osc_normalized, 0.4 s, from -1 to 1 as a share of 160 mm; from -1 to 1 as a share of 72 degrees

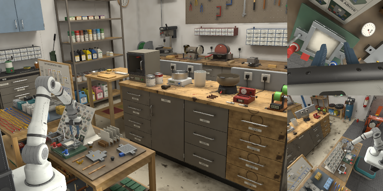R 475 289 140, 0 -1 -100, 60 -80 1, 38. Base. Camera -426 -1359 954, 68 68 -29, 70 -72 -5

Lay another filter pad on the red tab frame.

[0.453, -0.343, 0.099, -0.001, 0.007, 0.353, 0.30, 0.000, 0.000, 0.000]
